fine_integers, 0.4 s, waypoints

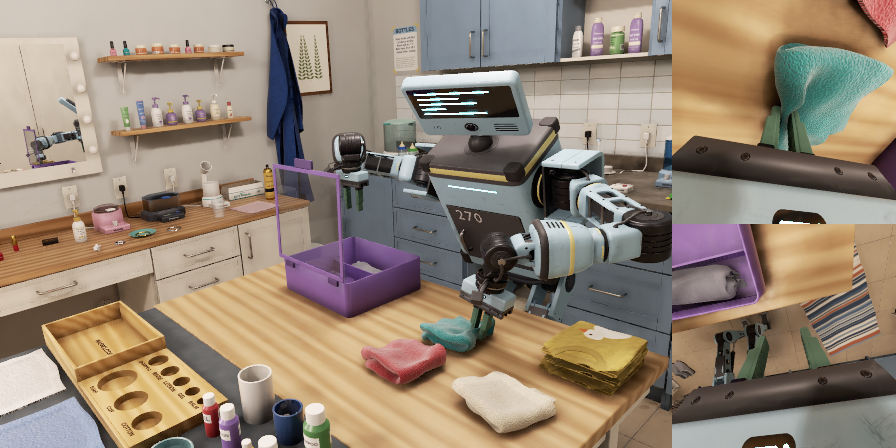R 307 -376 189, -1 0 -100, 0 -100 0, 45. L 507 262 24, 2 -22 -97, 4 -97 22, 12. Base. Camera 1442 921 619, -61 -75 -27, -76 64 -7
30674,-37590,18892,31380,-51,-153,4524,50709,26152,2399,29151,551,274,1220,0,0,0

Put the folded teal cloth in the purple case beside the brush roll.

30713,-37558,18894,31377,-51,-159,4524,50748,25044,6716,29678,593,83,538,0,8,2
